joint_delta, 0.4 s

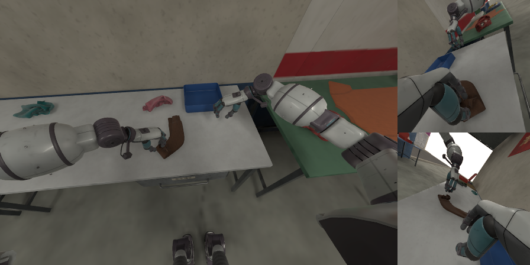R joints 60 51 -50 92 108 -63 -64, 667 -198 921, 2 25 -97, 10 96 26, 37, tips 22 29 153, 30 86 155, 6 87 154. L joints 78 67 -90 126 55 -37 15, 516 170 886, 2 -2 -100, -61 79 -3, 24, tips 21 -36 153, 30 -80 155, 5 -80 155. Torso joints 522. Base. Head -6 54. Camera 157 -7 1485, 58 -6 -81, -10 -100 0

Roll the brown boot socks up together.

R500500500500500500500501t500500500i500500500 L451503497475453570503501t500500500i500500500m500500500 B500500500 E501499
